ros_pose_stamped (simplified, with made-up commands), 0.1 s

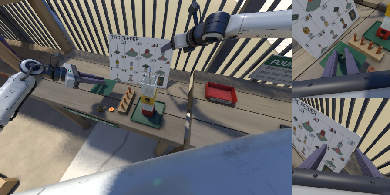R 636 -257 262, 78 11 -62, 14 -99 0, 88. L 597 142 140, 26 -74 -62, -94 -33 0, 21. Base. Head -12 54. Camera 142 -15 541, 58 -13 -81, -21 -98 0
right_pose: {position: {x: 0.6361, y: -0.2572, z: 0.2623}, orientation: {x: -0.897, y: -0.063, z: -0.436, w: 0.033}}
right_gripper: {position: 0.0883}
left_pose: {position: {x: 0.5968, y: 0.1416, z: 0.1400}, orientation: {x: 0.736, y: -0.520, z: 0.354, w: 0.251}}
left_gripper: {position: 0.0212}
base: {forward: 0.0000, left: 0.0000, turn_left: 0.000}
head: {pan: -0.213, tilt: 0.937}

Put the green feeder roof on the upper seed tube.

right_pose: {position: {x: 0.6361, y: -0.2574, z: 0.2621}, orientation: {x: -0.897, y: -0.063, z: -0.436, w: 0.033}}
left_pose: {position: {x: 0.5799, y: 0.1158, z: 0.1840}, orientation: {x: 0.732, y: -0.518, z: 0.358, w: 0.260}}
left_gripper: {position: 0.0001}
